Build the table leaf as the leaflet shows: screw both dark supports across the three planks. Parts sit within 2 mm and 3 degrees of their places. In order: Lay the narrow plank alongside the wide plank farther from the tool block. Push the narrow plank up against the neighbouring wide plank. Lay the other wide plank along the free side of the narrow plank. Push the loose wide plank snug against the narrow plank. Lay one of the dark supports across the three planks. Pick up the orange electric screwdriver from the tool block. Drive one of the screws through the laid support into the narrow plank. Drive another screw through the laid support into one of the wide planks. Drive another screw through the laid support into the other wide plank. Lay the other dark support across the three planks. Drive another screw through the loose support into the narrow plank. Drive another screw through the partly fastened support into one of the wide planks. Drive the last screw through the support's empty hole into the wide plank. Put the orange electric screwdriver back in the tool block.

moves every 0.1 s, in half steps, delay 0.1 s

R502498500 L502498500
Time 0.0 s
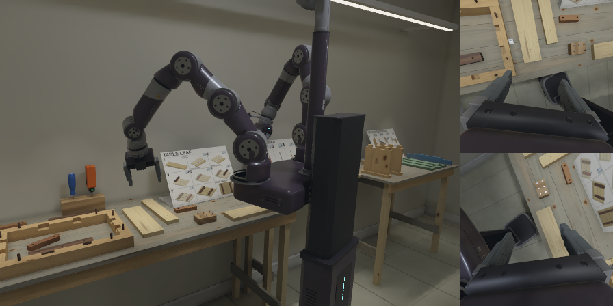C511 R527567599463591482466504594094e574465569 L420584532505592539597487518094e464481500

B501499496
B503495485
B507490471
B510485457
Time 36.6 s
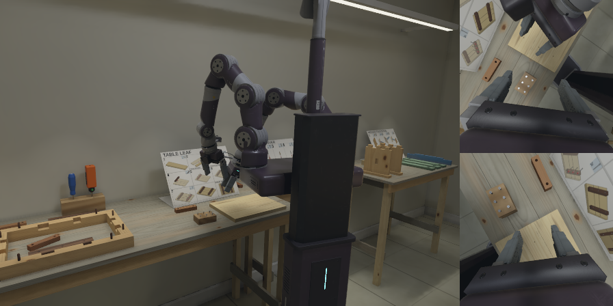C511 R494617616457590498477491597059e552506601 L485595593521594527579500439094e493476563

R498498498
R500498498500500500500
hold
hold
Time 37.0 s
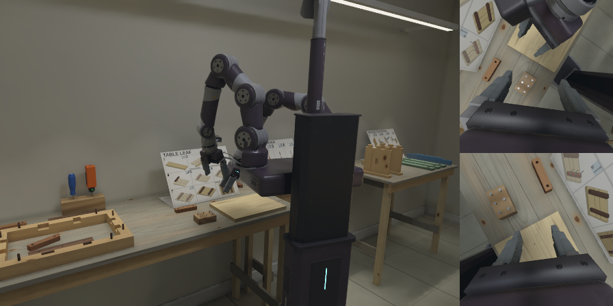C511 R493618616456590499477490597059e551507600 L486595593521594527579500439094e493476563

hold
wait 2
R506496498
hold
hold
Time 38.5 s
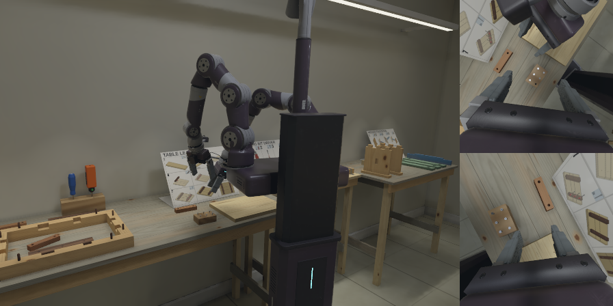C511 R475617614456590497474490596059e536507600 L468595591520594528581500442094e479476561

B520554517
B521558519
B522562520
B523564520
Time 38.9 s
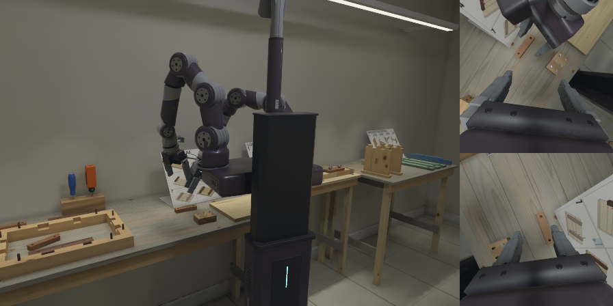C511 R446617610456590495468490594059e509507600 L440595586519594529584500446094e454476557

B524566521
B524566521
B524566521
B524565521
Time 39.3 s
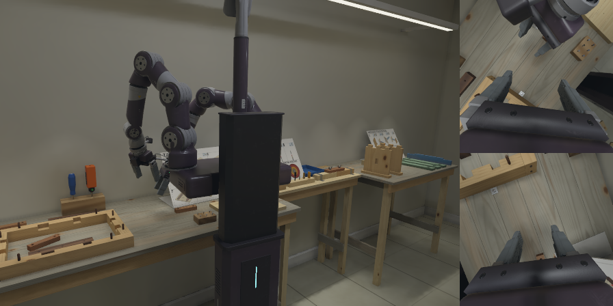C511 R411618603457590492463490592059e475507597 L407595579517594530587500451094e423476551

B523563520
B521558518
B520555517
R506496500 B518550516
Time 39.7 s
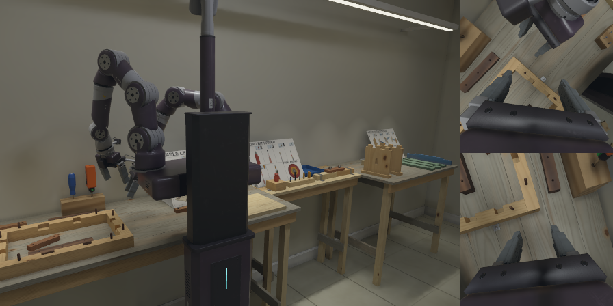C511 R379618594458590489457490590059e444507592 L376595570515594531590500457094e394476543

B516544515
B514538513
B512531510
B509524507
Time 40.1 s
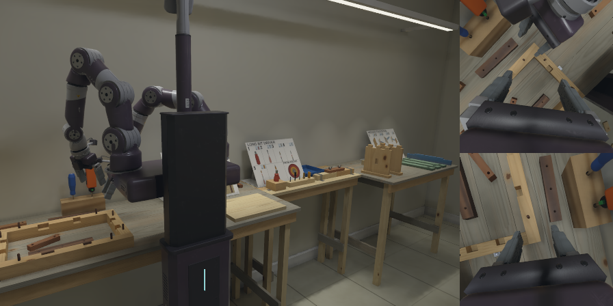C511 R358617587458590488453490588059e421507587 L356595563514594532592500461094e373476536

L506496500 B506516505
B503508503
hold
hold
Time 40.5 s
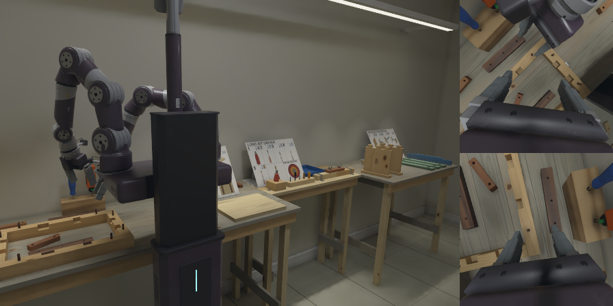C511 R351617584458590487452490587059e412507585 L349595560513594532592500462094e366476533

hold
hold
hold
hold
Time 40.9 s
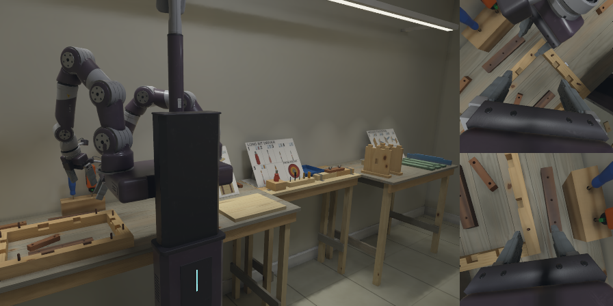C511 R351617585458590487452490587059e412507585 L350595560513594532592500462094e365476533

hold
R502498500
R494496504
R480496510
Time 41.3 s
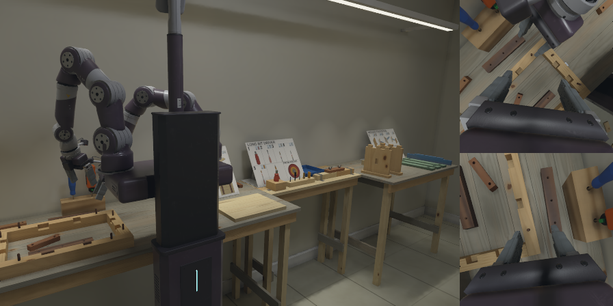C511 R351617585458590487452490587059e412507585 L350594560513594532592500462094e365476533

R460502513
R442510515
R428522513
R422534508498502502500
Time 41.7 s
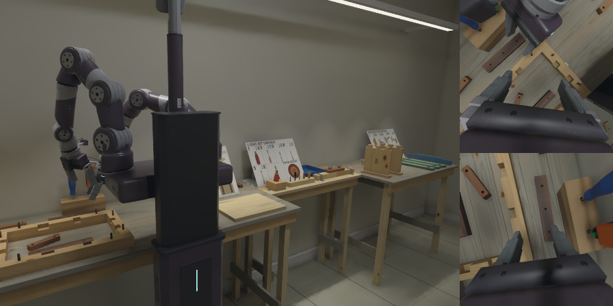C511 R341619587459590487452491587059e406510587 L350595560513594532592500462094e365476533

R430548503
R444554497
R462552495
R476546496
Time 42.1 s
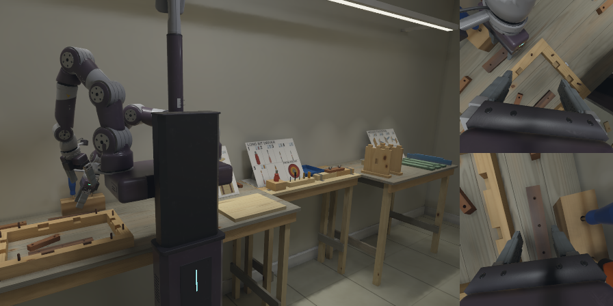C511 R327630588459590486453492588059e398526587 L350595560513594532592500462094e365476533

R488532498
R494520500
R498508500
hold
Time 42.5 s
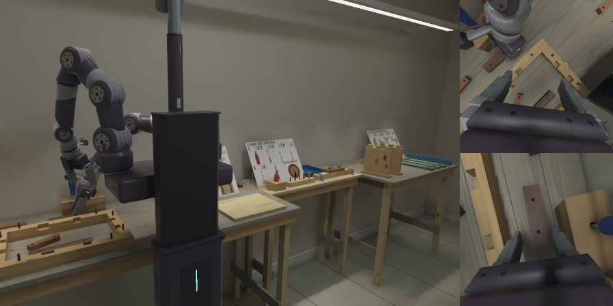C511 R324637587458590486453491588059e397536586 L350595560513594532592500462094e365476533

hold
hold
R502502500
R500508500
R498510500500498502500
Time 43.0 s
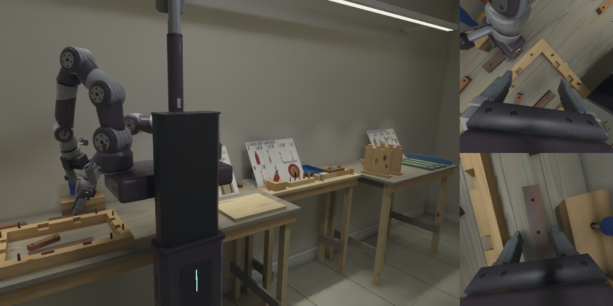C511 R324637587458590486453491588059e396536586 L350595560513594532592500462094e365476533

R498508500
R498508500
R500508500
R500508498
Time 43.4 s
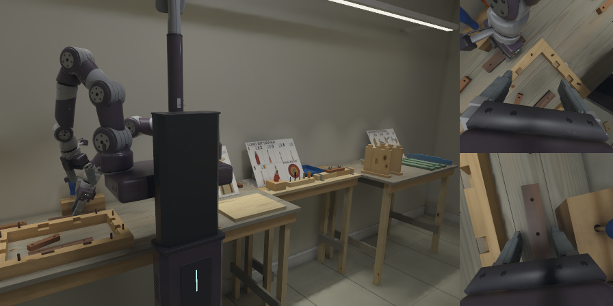C511 R323640587457589486452491587059e396540587 L350595560513594532592500462094e365476533

R500508498
R500508498
R498508500
R498508500
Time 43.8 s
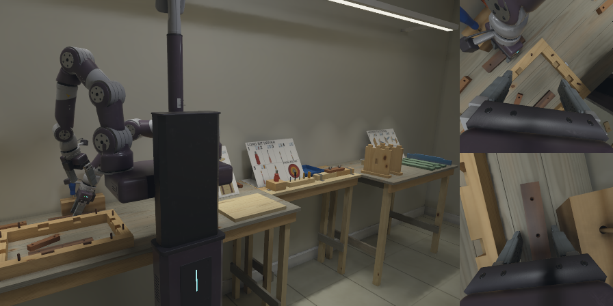C511 R322642587457589486452491587059e396542586 L350595560513594532592500462094e365476533

R502508500
R502504498
hold
hold
